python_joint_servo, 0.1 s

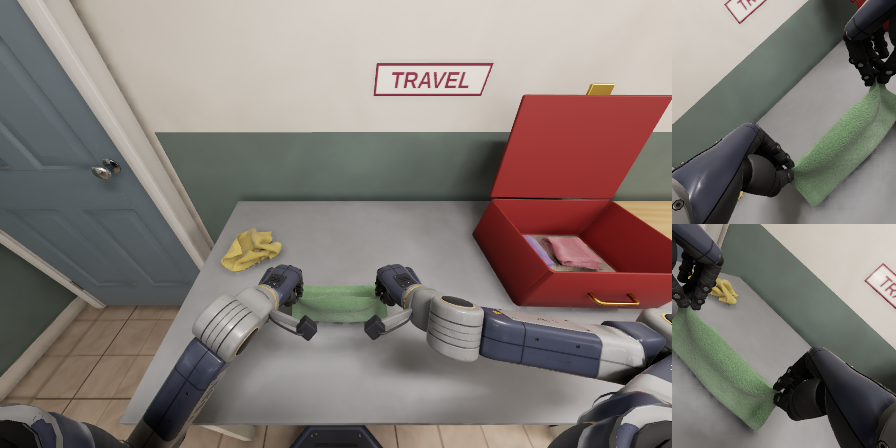R joints 57 73 -106 136 19 -73 73, 403 -112 915, 23 5 -97, 94 24 24, 0, tips 15 38 124, 22 53 126, 3 51 125, -12 47 122, -28 49 110. L joints 62 21 -89 135 4 -86 24, 403 96 914, 23 -6 -97, -94 24 -24, 0, tips 14 -39 124, 21 -51 126, 2 -49 125, -12 -47 122, -28 -49 110. Torso joints 536. Base. Head 0 42. Camera 115 -1 1404, 74 0 -67, 0 -100 0
right.servo_j([1.000, 1.269, -1.847, 2.367, 0.331, -1.278, 1.274])
right.gripper.move(0.000)
right.move_thumb(0.015, 0.038, 0.124)
right.move_index(0.022, 0.053, 0.126)
right.move_middle(0.003, 0.051, 0.125)
right.move_ring(-0.012, 0.047, 0.122)
right.move_little(-0.028, 0.049, 0.110)
left.servo_j([1.074, 0.363, -1.553, 2.352, 0.063, -1.501, 0.421])
left.gripper.move(0.000)
left.move_thumb(0.014, -0.039, 0.124)
left.move_index(0.021, -0.051, 0.126)
left.move_middle(0.002, -0.049, 0.125)
left.move_ring(-0.012, -0.047, 0.122)
left.move_little(-0.028, -0.049, 0.110)
torso.move(0.536)
base.move(0.000, 0.000, 0.000)
head.move(0.001, 0.733)

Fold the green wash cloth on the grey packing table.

right.servo_j([0.977, 1.272, -1.830, 2.292, 0.389, -1.235, 1.240])
right.move_thumb(0.020, 0.074, 0.106)
right.move_index(0.019, 0.030, 0.116)
right.move_middle(0.005, 0.042, 0.120)
right.move_ring(-0.012, 0.048, 0.122)
right.move_little(-0.028, 0.050, 0.110)
left.servo_j([0.972, 0.396, -1.446, 2.281, 0.102, -1.506, 0.433])
left.move_thumb(0.020, -0.074, 0.106)
left.move_index(0.019, -0.028, 0.115)
left.move_middle(0.005, -0.040, 0.120)
left.move_little(-0.028, -0.050, 0.110)
